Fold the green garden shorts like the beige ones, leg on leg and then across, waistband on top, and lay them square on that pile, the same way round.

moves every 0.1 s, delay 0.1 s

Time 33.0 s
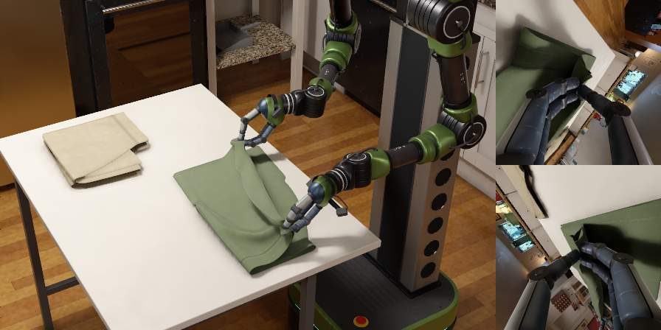C534 R496805735428556458562578498000t500496646i512511647m488510646e576773837 L523806636429556457473422444000t500507645i512493646m488493646e643781712

hold
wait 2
R501501499 L500499498
hold
hold
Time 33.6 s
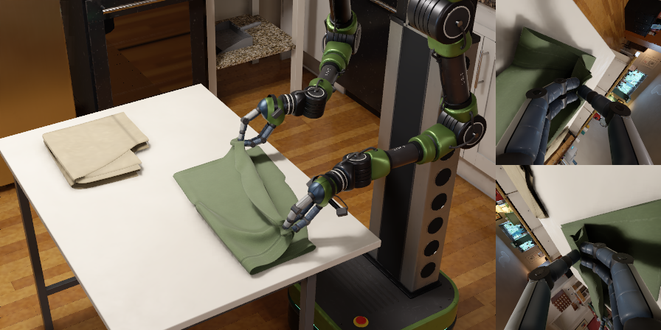C534 R495805735428555458561579498000t500496646i512511647m488510646e576773837 L523806636429556457473422444000t500507645i512493646m488493646e643781712

hold
hold
R503502502500500499500 L503502501
R505505504 L505505503499500501500
R508508505 L507508504
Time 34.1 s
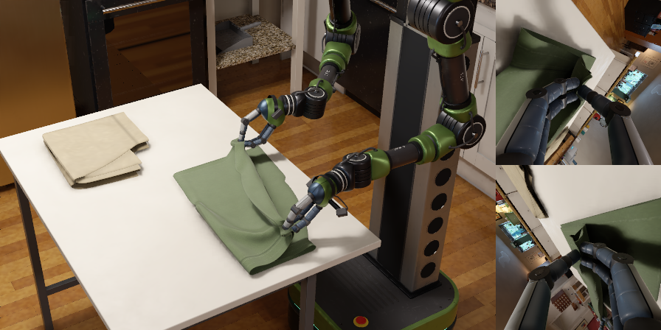C534 R496805735428555458562579498000t500496646i512511647m488510646e575773837 L523805636429556457473422444000t500507645i512493646m488493646e643781712

R510511506 L508510505
R511512507 L509511505
R511513507 L508512505
R510512506 L507511504
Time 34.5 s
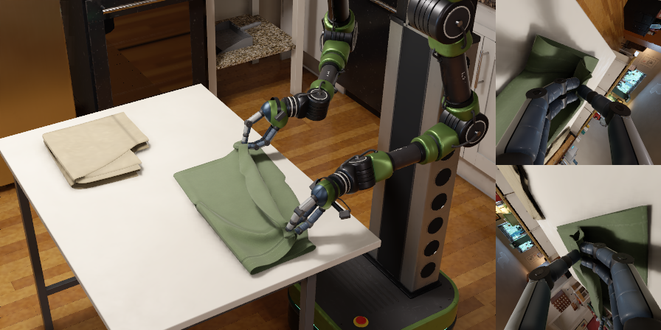C534 R498808736428556458562578498000t500496646i512511647m488510646e573772840 L526809637428555457473421444000t500507645i512493646m488493646e645780713

R508510505 L506510503
R505507503
R503504502 L503504501
hold
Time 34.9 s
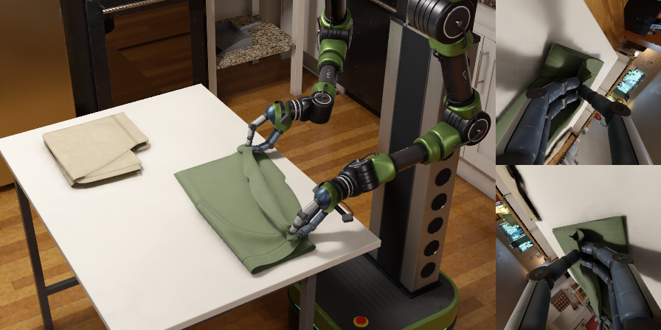C534 R501812738428556458562578498000t500496646i512511647m488510646e570771842 L527812638428555457473421444000t500507645i512493646m488493646e646779713

L501500500
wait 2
R501499500t500524484i500480490m500480490 L501499500t500476485i500517491m500518490
R501498500t500506494i500494496m500495496 Lt500494494i500502497m500503496
R502497501t500483499i500511499m500512500 L502498501t500515500i500485501m500485500
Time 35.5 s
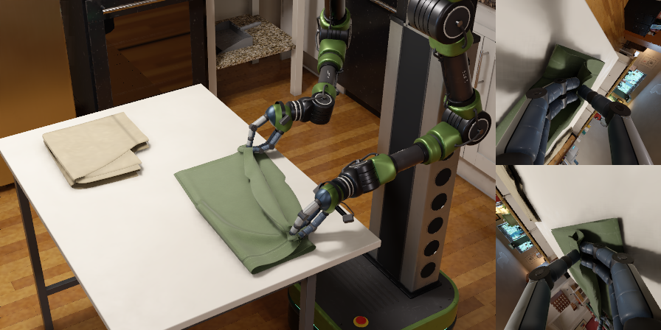C534 R501813738428556458562578498000t500496645i512511647m488510646e570771842 L528812639428555457473421444000t500507645i512493646m488493646e646779714

R502497501t500476500i500517500m500519501 L502497501t500523501i500479501m500479501
R503497502t500474501i500518501m500520501 L502496501t500525502i500478501m500477501
R502497501t500486501i500511501m500511501 L502496501t500513501i500488501m500488501
R502497501t500496500i500504500m500504500 L502496501t500504500i500496500m500496500
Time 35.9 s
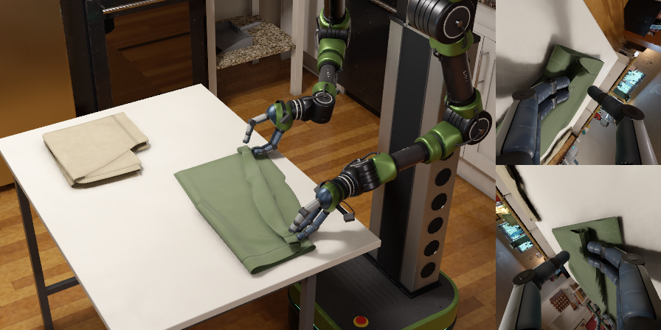C534 R502812739428556458562578498026t500478645i512522646m488522646e569771843 L528812639428555457473421444027t500522645i512478646m488479647e647779714

R502496501 L503497501t500499500
R503496501t500501500 L503497501
R503496501 L503497501
R503496501 L502496501
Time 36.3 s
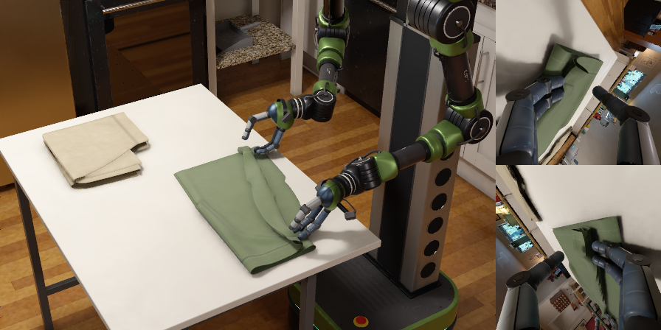C534 R503811739428556458562578498041t500470645i512528646m488529647e568770844 L529810639428555457473421444042t500530645i512471646m488471647e648778714

R502497501 L502497501
R502497501 L502497501
L502498501
hold
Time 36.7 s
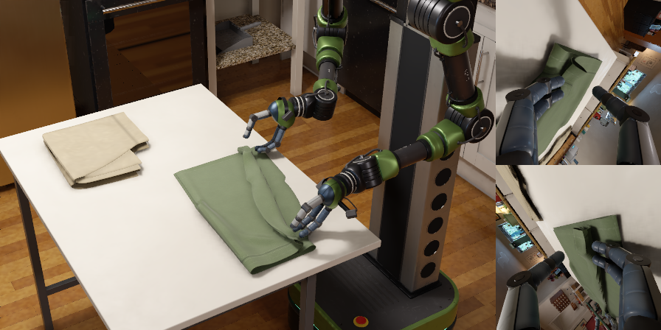C534 R503810739428556458562578498041t500471645i512528646m488529647e567770844 L530809640428555457473421444042t500530645i512471646m488471647e648778715

R501499500
hold
hold
hold
R500497500500498501500t500491500i500509500m500509500 L500498501501499498500t500509500i500492500m500492500
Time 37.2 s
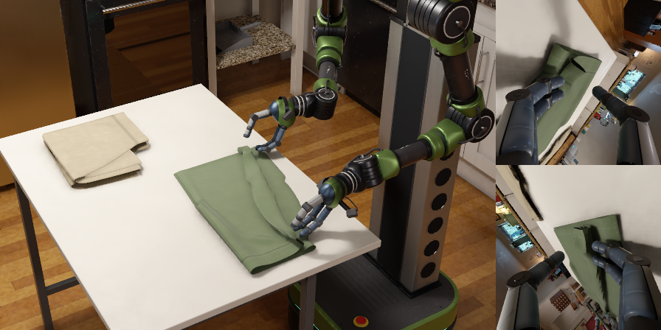C534 R504809740428556458562578498041t500471645i512528646m488529647e567770845 L530809640428555457473421444042t500530645i512471646m488471647e649778715

R499493499500497501500t500483500i500517500m500517500 L499496502503499496500t500514500i500486500m500486500
R498490498501495501500t500476500i500524500m500524500 L498493502504500495500t500513500
R498488498501494502500t500473500i500527500m500527500 L497493503504501494500
R498488497501493502500t500475500i500523500m500525500 L497491503504501494500
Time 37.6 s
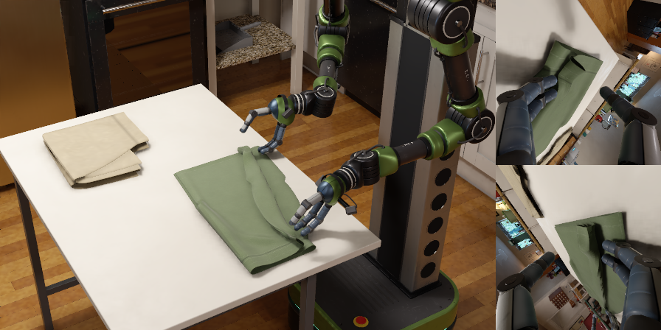C534 R503807739429555456562579500079t500451646i512547647m488548647e569769845 L530808640431559458471424442067t500542646i512459647m488459647e649778714

R498487497501493502500t500480500i500518500m500518500 L497492504505500493500
R497486496501492502500t500488500i500512500m500513499 L497491504505500493500
R497486495501492502500t500493499i500509499m500507499 L497492505506501492500
R497487494502492502500t500497500 L496492505506501492500
